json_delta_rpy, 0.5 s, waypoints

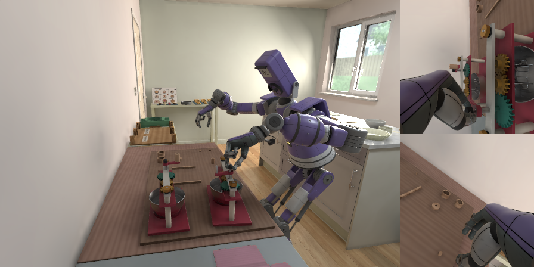R 531 -222 193, 0 1 -100, 100 0 0, 38, tips 15 20 124, 24 73 125, 6 73 126, -10 40 66. L 561 465 208, 47 54 -70, -77 64 -2, 3, tips 16 -34 125, 16 -60 126, 6 -44 66, -10 -42 58. Base. Camera 800 1172 542, -17 -95 -28, -99 17 0

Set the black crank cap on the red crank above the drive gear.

{"right": {"position": {"x": 0.3, "y": -0.7, "z": 0.5}, "rotation": {"roll": 0.0, "pitch": 0.1, "yaw": 0.1}, "thumb": {"thumb_x": -0.3, "thumb_y": 0.4, "thumb_z": 0.7}, "middle": {"middle_x": -0.2, "middle_y": -0.1, "middle_z": -0.9}, "ring": {"ring_x": 0.0, "ring_y": 0.3, "ring_z": -0.6}}, "left": {"position": {"x": 0.4, "y": 1.4, "z": -1.8}, "rotation": {"roll": -0.9, "pitch": 0.6, "yaw": 0.0}, "grip": 0.00, "thumb": {"thumb_x": 0.5, "thumb_y": -7.3, "thumb_z": -2.1}, "index": {"index_x": 1.0, "index_y": 7.8, "index_z": -2.2}, "middle": {"middle_x": -0.2, "middle_y": 0.4, "middle_z": -0.5}, "ring": {"ring_x": 0.0, "ring_y": 0.7, "ring_z": -1.4}}, "base": {"forward": 0.6, "left": 0.5, "turn_left": 0.0}}
